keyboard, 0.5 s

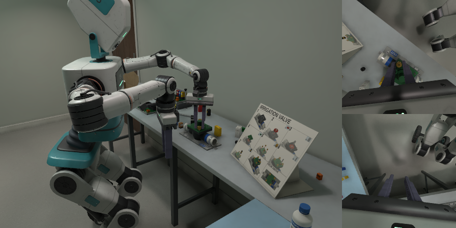R -23 469 814, 0 100 0, -22 0 98, 39. L 135 514 1147, 0 100 0, -98 0 22, 24. Base. Camera 616, -1 36 93, 100 2 0

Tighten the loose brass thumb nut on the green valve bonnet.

L> e20 x10
